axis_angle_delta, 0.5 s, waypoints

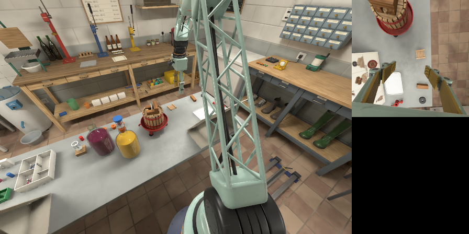R 833 -312 1029, -1 2 -100, 98 -21 -2, 108. Camera 50 169 1588, 62 -36 -69, -50 -86 0

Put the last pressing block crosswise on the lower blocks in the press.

position: 5.5 -16.8 -8.1; rotation: -0.47 -0.25 0.85 2.3
